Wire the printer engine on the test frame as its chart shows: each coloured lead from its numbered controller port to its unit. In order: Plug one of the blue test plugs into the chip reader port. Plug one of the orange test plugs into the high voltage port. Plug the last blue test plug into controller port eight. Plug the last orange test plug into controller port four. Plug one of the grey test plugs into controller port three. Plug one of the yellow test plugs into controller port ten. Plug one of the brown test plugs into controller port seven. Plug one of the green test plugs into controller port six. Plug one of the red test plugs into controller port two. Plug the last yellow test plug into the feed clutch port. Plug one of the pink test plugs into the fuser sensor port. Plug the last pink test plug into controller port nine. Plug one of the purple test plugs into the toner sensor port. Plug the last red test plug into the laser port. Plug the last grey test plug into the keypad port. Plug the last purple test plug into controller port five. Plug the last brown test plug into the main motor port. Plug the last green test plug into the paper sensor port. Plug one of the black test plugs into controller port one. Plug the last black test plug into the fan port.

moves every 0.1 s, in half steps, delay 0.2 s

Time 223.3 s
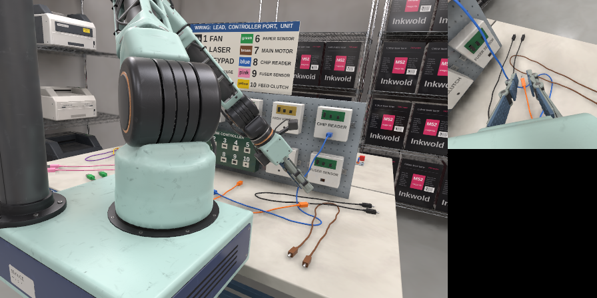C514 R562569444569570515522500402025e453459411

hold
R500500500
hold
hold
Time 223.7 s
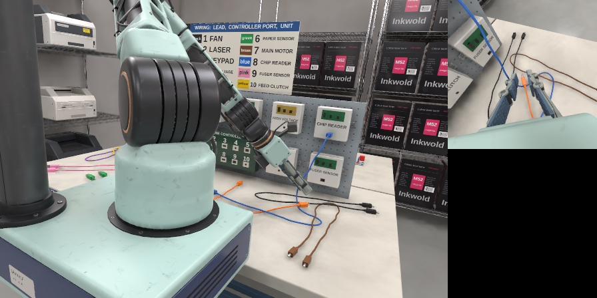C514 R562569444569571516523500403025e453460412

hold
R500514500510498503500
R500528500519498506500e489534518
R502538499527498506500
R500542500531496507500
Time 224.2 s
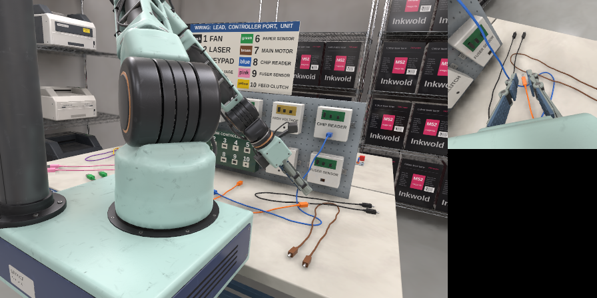C514 R563571444568571520523505403025e453463413

R501536498520496504500e483570524
R501528498e479558515
R499516502502500501500e490532507
Re495510503
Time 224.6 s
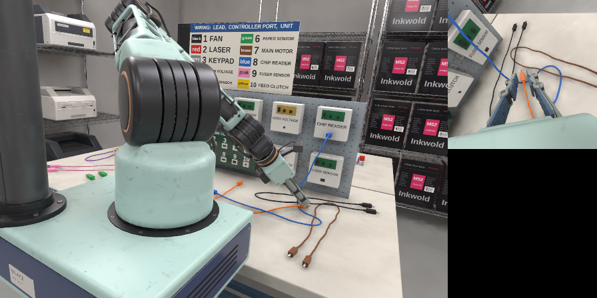C514 R563580444564569533525522406025e448478419

R500500500
hold
hold
R500500500500500500475
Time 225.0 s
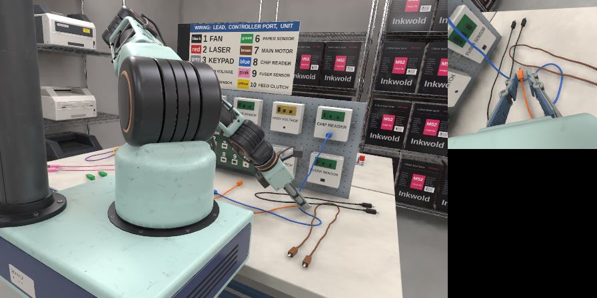C514 R562581444564569533525522406025e447479419

hold
hold
hold
hold
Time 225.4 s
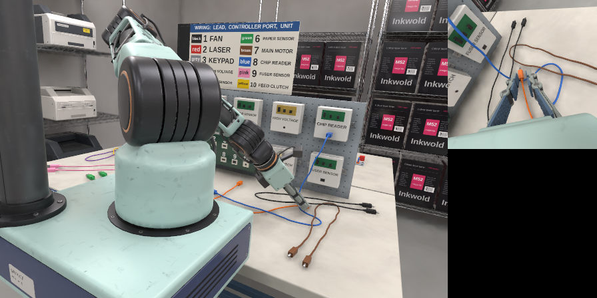C514 R562581444564569533525522406010e447479419

hold
hold
R491498495
R479496488e470508487
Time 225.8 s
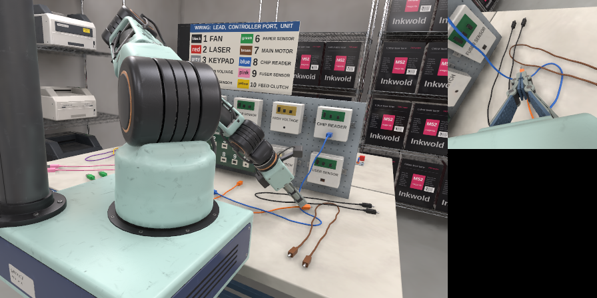C514 R562581444564569533525522406000e447479419

R462482481e443508473
R447462476e426492454
R453442484498498499500e434472448
R477458493
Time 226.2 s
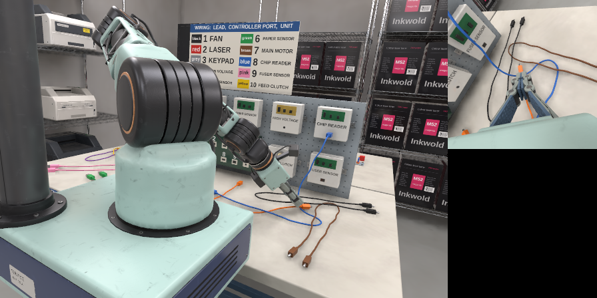C514 R556578441564569533525522406000e437479413

hold
R503502503
hold
hold
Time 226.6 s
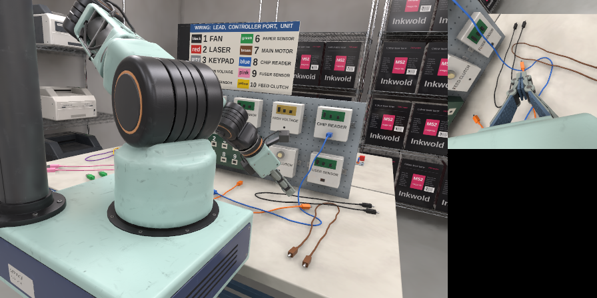C514 R552571439564569533526522406000e433476409

R511502505496500499526
R523506513490500497500
R538514521484500497500
R547518526478500496500
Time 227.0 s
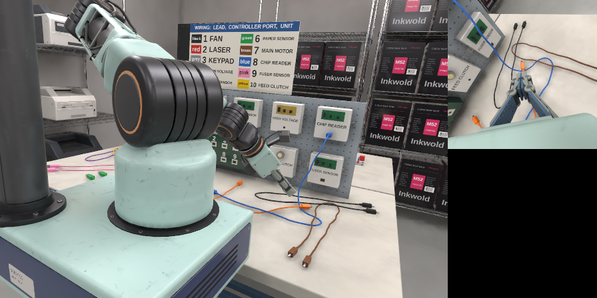C514 R553572440564570532526519405003e435475410

R541528522477500493500
R530536517481500493500
R516536509488500497500
R508530502496500499500
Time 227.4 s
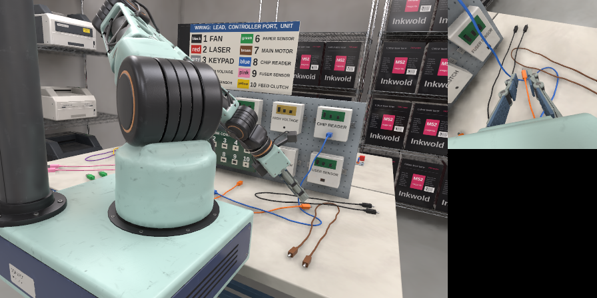C514 R562577445567571521526503404026e447474417

R502518501
R498510499
hold
hold
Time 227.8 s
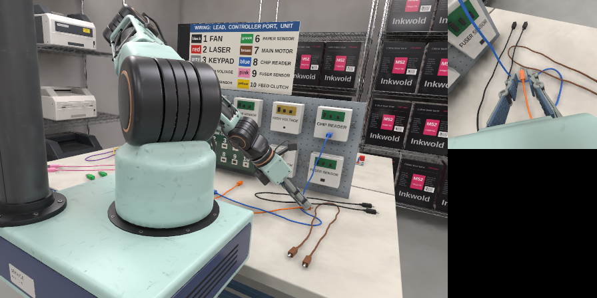C514 R564582446569571518526500403026e447479419

hold
R504504501500508500500
R505504504500512500500
R505502506500508500500
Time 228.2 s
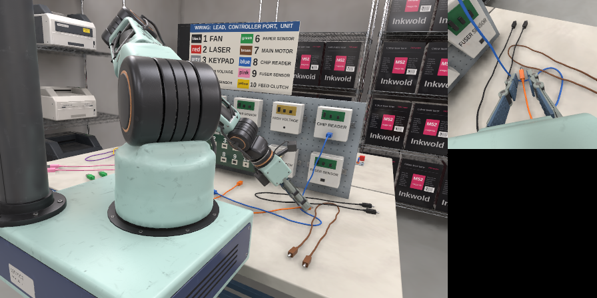C514 R564583446569570518525500403026e449478419

hold
hold
R499502502499500502500
R499502502499500502490
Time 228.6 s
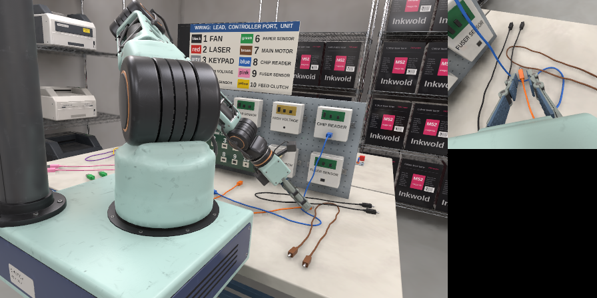C514 R564583446570570514520500402026e452476420

R500502500500500500490
R500502500500500500490
R500500500500500500492
R502500501500500500492
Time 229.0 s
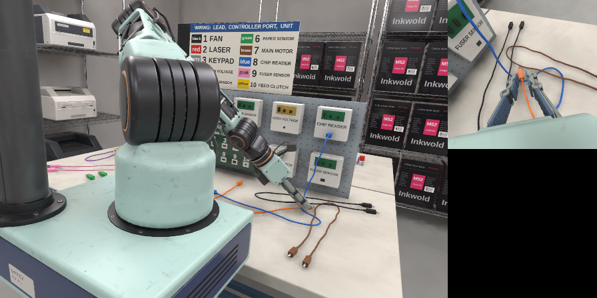C514 R564583446570571514520500402017e452475420

R502500501500500500494
R500500500500500500494
R500500500500500500494
R494500498
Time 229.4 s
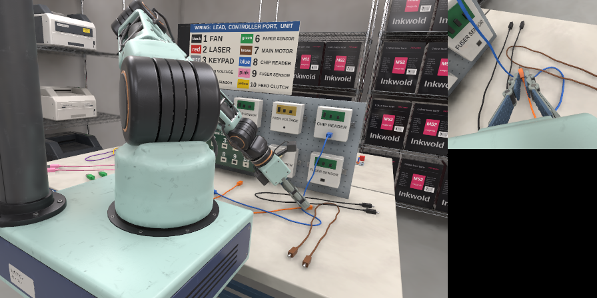C514 R564583447569571514520500402011e453475420

R480498496
R460486493
R443464490
R441438489500498500500
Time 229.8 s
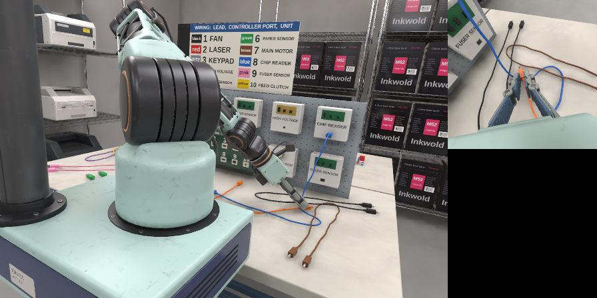C514 R561583446569571514520500402011e449473417

R457414496500492500500
R472402502500480500500
R472396509500466500500
R463394512501456498500e462438410
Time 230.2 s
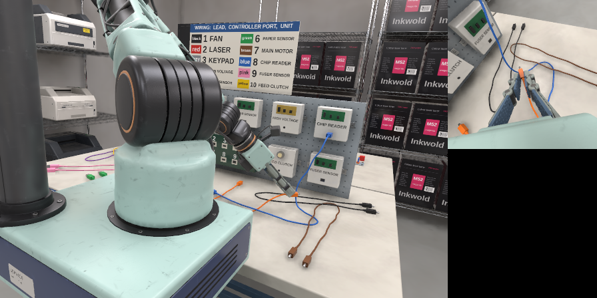C514 R550567445569571518525500403011e445454403

R452396515501452498500e466440403
R451400525501450498500e487438402
R455406539501452498500e518434409
R473420559501450498500e541444439
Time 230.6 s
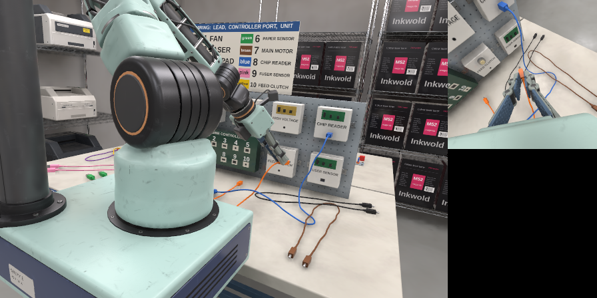C514 R541544447559570540555501417011e440439382

R505448583502450499500e542484512
R530476596502458499500e541516568
R541494595502472499500e540528585
R540502576502484499500
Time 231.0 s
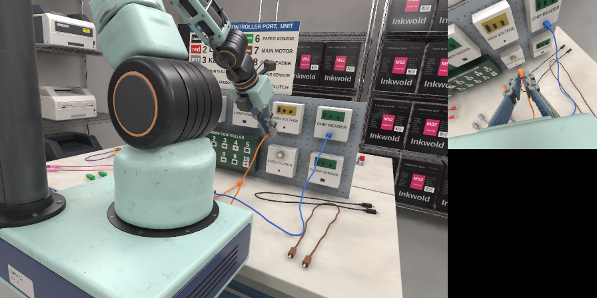C514 R538530461542569559581500442011e450434381

R530504555
R519502535
R511500520
R505500510
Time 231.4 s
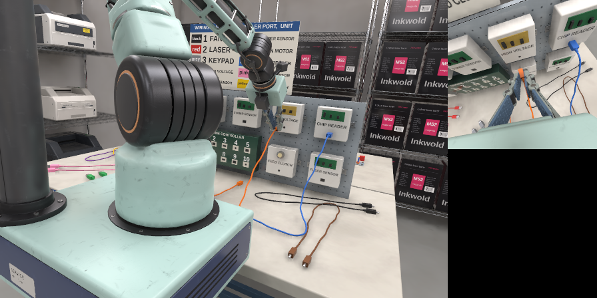C514 R545530476536569563587500451011e455439393

hold
hold
hold
hold
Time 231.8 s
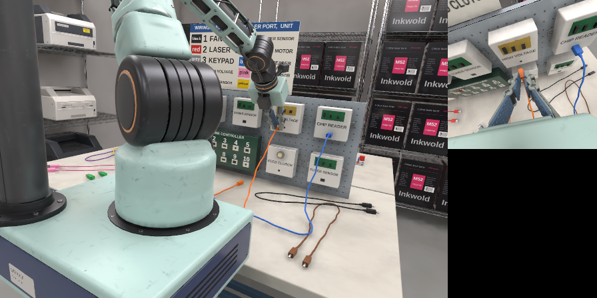C514 R546530478536568563587500451011e455439394

R504500499502506501500
R508500500504512499500
R507500504
R505500510
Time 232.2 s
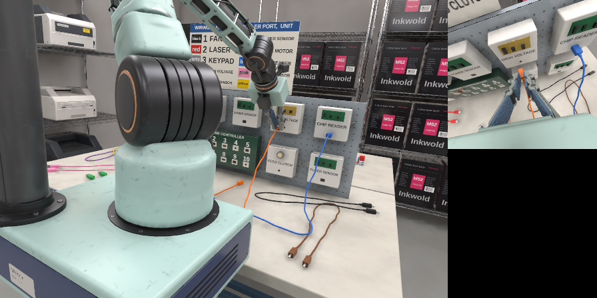C514 R547530478538568563586501448011e454440395

R507500510
R507500510
R505498510
R505498510
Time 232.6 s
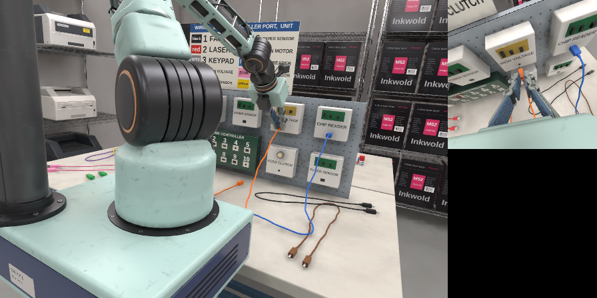C514 R549531480540567563584501446011e455441396

R507500512
R510500517
R509500519
R510500517
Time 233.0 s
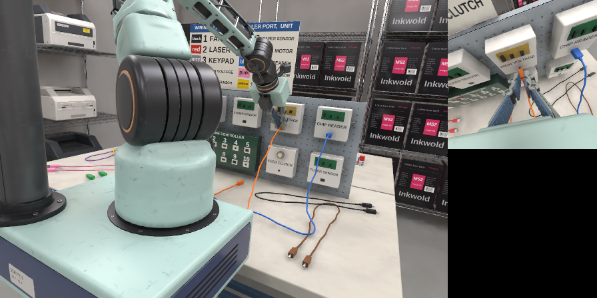C514 R550530482539567562584501446011e457442398

R508500517
hold
R501500504
R498500499
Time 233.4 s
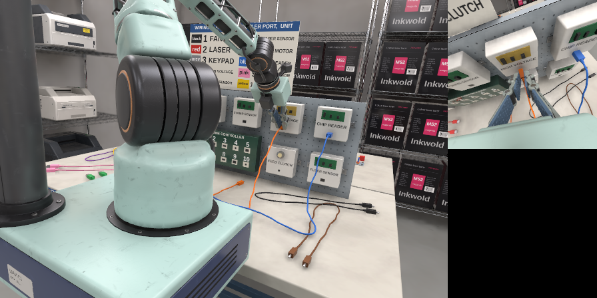C514 R551530483539568562584500446011e457442398

R497500497
R495500494
hold
hold
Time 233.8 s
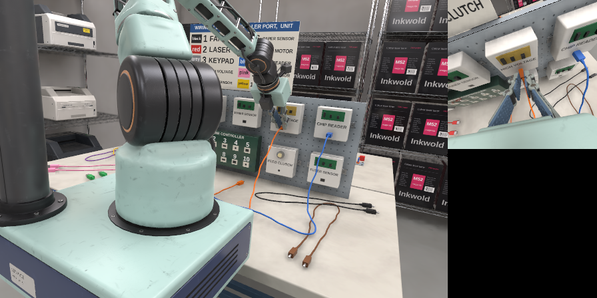C514 R550530483540567563584501446011e456442398

R490500485
R481500474
R473500469501498498500
R476500476503498497500
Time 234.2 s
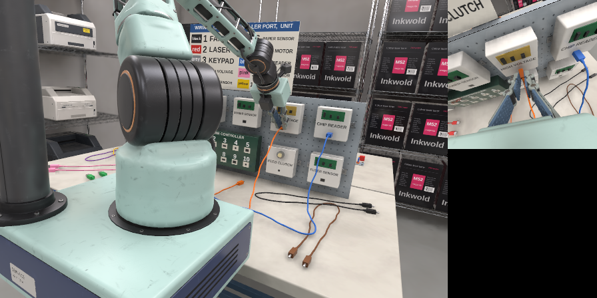C514 R550531482540567563584501446011e455441396

R489504488
R495502494
hold
hold
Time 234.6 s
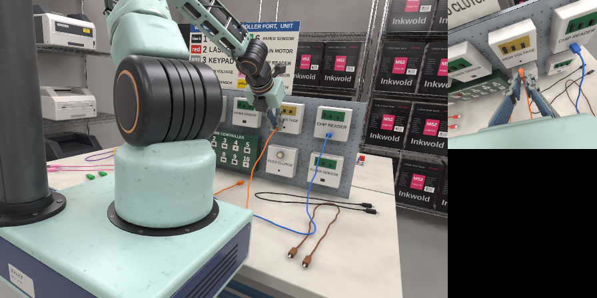C514 R546531478540565564585500447011e451441394

hold
R508500502499498502500
R515498504499496502500
R514500508
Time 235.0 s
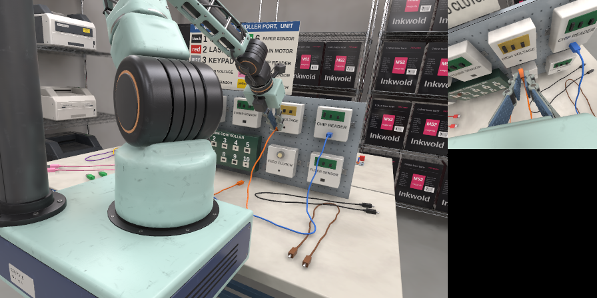C514 R545531477540565564585500447011e452441394

R509500511
R503500511
R504500507
R506500508
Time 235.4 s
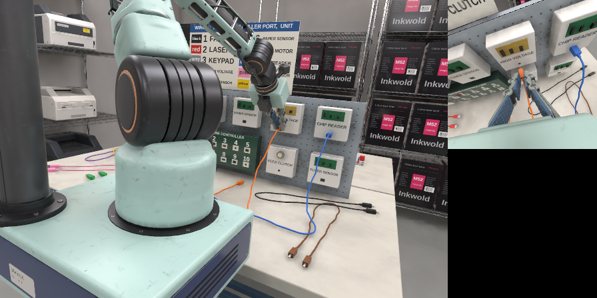C514 R548531479539566565586501448011e454442396

R505500510
R506500514
R510498515
R510498517
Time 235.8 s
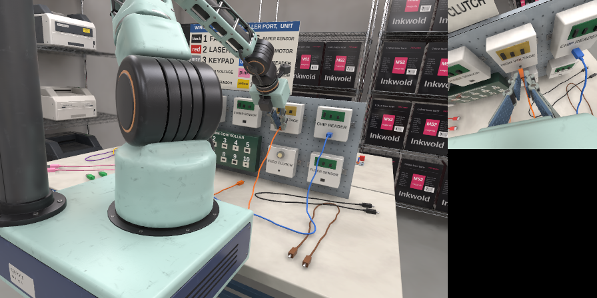C514 R549531481539566565586501448011e456442398

R510500517500500500500
R508500515
R507500512
R503500505
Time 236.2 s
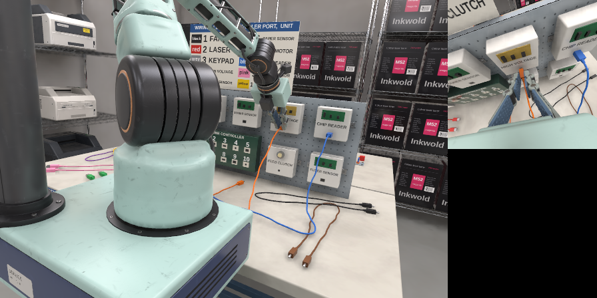C514 R550531483538567564586500448011e457442399

R499500498
R497500495
R496500493
hold
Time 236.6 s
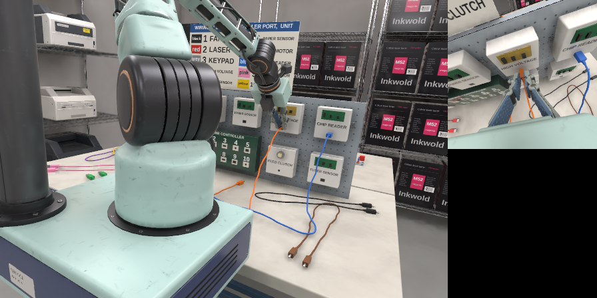C514 R550531483538566564586501448011e457442398

hold
R496500493499500502518
hold
hold
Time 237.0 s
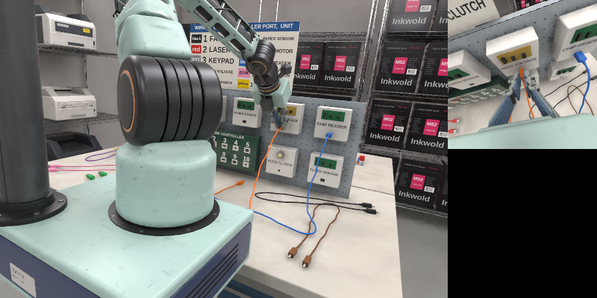C514 R550531483539566565586501448011e456443399

hold
hold
hold
R496496493
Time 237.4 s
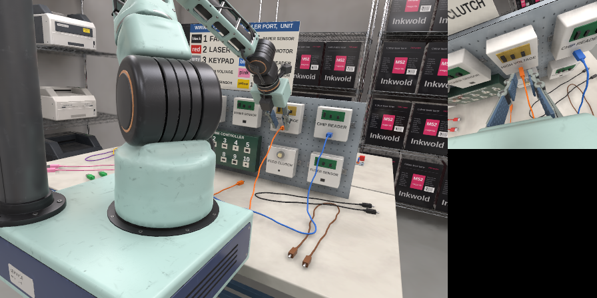C514 R550531482538566564586501448029e456442398

R489492482
R478482462
R467470441
R456468429498492499500
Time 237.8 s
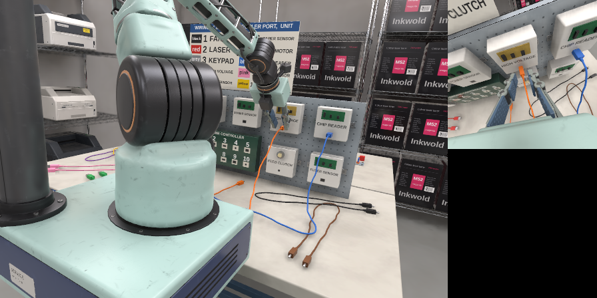C514 R548529479538566564586501448029e455439393

R450472429498476499500
R444506448498462501500
R433552474497450503500
R426582491496444501500
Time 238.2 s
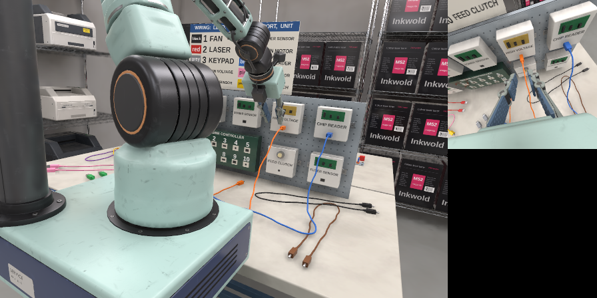C514 R538523465531566568591500459029e455429377

R426590495496444501500
R424590495498442501500
R424590495498442501500
R426590495496442501500
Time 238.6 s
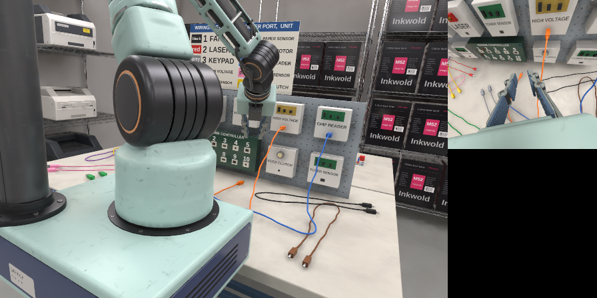C514 R522541462501568573600500499029e459436392

R426590495496442501500e524574584
R433582493498448501500e515574571
R440574493498458499500
R454558495498472499500
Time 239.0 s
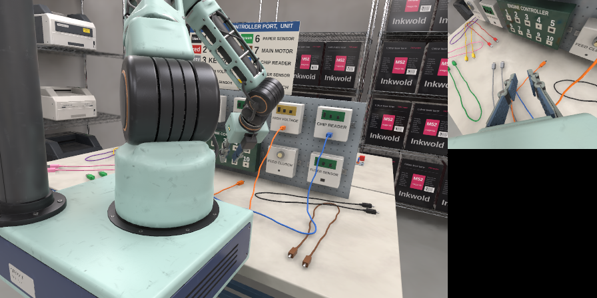C514 R506560461471570565591500541029e464452410

R468540497
R480524498
R490512499500500500500
R496506499
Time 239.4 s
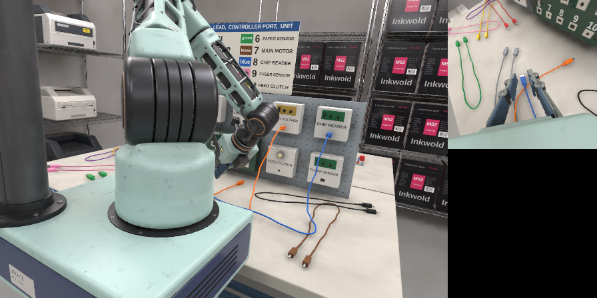C514 R497572460460570559583500556029e464459415

hold
hold
hold
R499510504500500500496
R498520508
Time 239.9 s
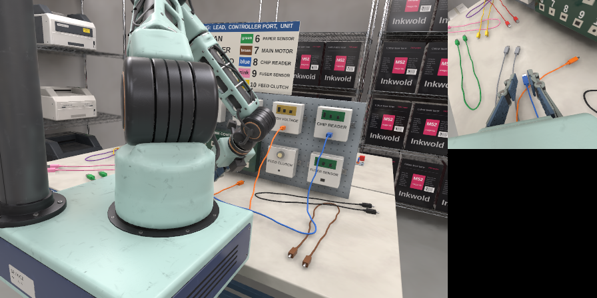C514 R496573460460570559583500556029e464459415

R498532508498498499500
R498536506
R502536499
R507530492
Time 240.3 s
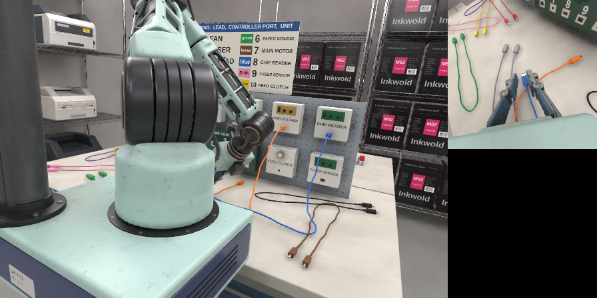C514 R495578461460571558582500557025e464464418

R510516486500498500500
R510504486e504512507
R501500498
R491500508
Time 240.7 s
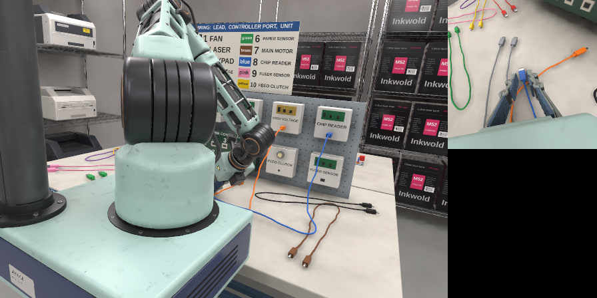C514 R497583460459571558582500557025e466468421

R493500510
hold
hold
hold
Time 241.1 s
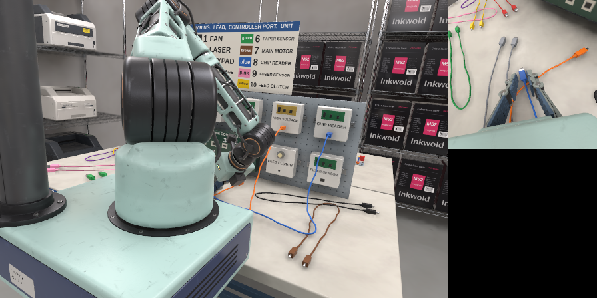C514 R496583461459571558582500557025e465468421

R499500504500496500500
R500500506500490500500
R501502504
hold
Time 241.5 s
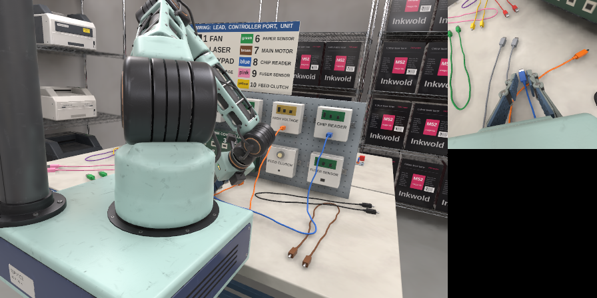C514 R496583461457571556580500560025e466469421

R498500499
hold
R500500500500500500475
hold
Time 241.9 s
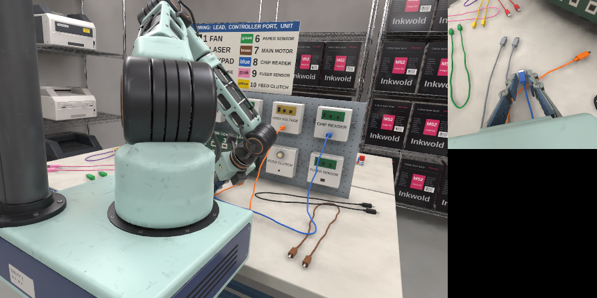C514 R496583462457571556579500561025e466469421

hold
hold
hold
hold
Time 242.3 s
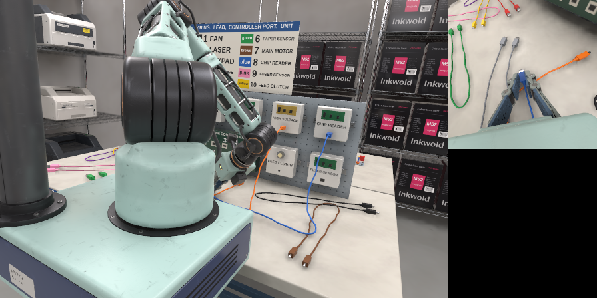C514 R496583462457571556579500561015e466469421

R500498500
R499484502
R498468506
R498450508500506500500
R497440512502514501500
